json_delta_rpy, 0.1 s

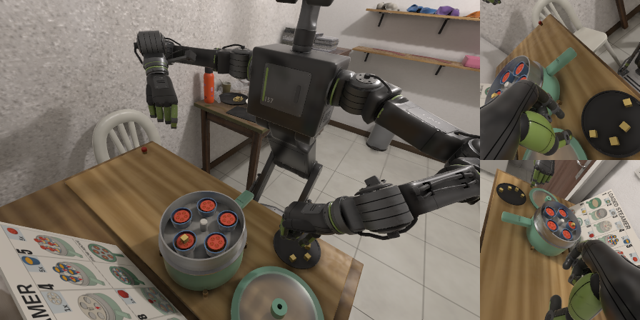R 414 -190 1067, 0 0 -100, 50 87 0, 27, tips 16 18 107, 16 76 108, 6 43 74, -10 40 66, -21 39 59. L 427 250 940, 1 -1 -100, 3 100 -1, 9, tips 14 -29 125, 15 -64 126, 6 -43 74, -10 -40 66, -21 -39 60. Base. Camera 772 302 1378, -67 -45 -59, -60 80 8

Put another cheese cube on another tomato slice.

{"right": {"grip": 0.29}, "left": {"position": {"x": -3.3, "y": 3.1, "z": -11.1}, "rotation": {"roll": -0.2, "pitch": 0.0, "yaw": -4.0}}}
